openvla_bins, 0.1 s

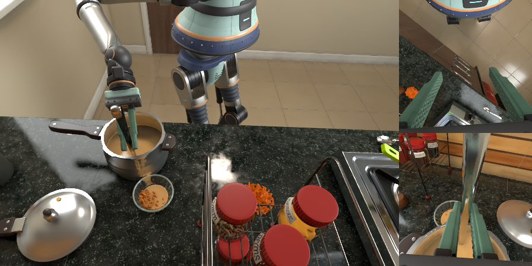R -169 29 568, 18 97 -19, -98 15 -15, 15. L 252 -444 682, -4 65 76, 72 -51 47, 80. Camera 1480, 4 -65 -76

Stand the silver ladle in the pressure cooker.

128 128 128 128 128 128 1 128 128 128 128 128 128 255
